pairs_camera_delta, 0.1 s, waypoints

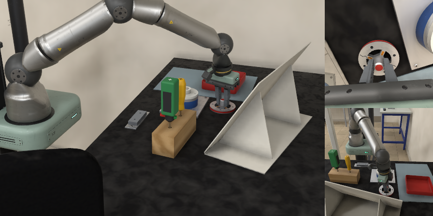R 217 -23 1628, 9 84 53, -80 -26 55, 21. Camera 1441, 0 -90 -44

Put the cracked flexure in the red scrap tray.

position x=+0 y=+0 z=+0 rotation rx=-0.1 ry=+0.1 rz=-0.1 grip=-21
